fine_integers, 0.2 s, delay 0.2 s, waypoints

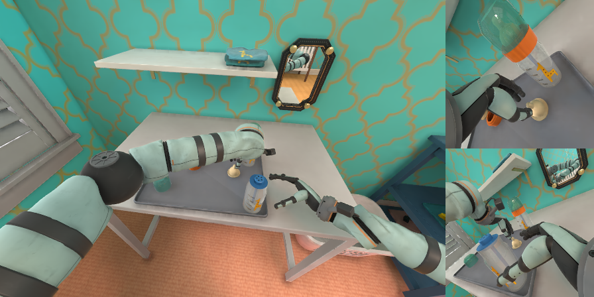R 464 -195 98, 18 95 -26, 98 -19 0, 81, tips 13 -10 103, 18 89 104, 3 90 105. L 613 -102 66, 0 0 -100, -98 -17 0, 25, tips 13 -20 105, 18 -58 105, 3 -58 105. Camera 219 -11 486, 75 -8 -66, -9 -100 2
46377,-19480,9814,-15511,-12881,-11959,8060,1264,-1036,10330,1782,8900,10427,341,8963,10528,61280,-10248,6582,-24050,20195,28,2497,1284,-2036,10452,1805,-5821,10537,345,-5765,10515

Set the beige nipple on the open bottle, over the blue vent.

46450,-19500,9769,-15618,-12934,-11878,8060,1258,-1031,10331,1785,8896,10429,337,8960,10529,61382,-10185,4594,-24032,20286,15,1027,1295,-2786,10454,1804,-5004,10543,346,-4946,10522
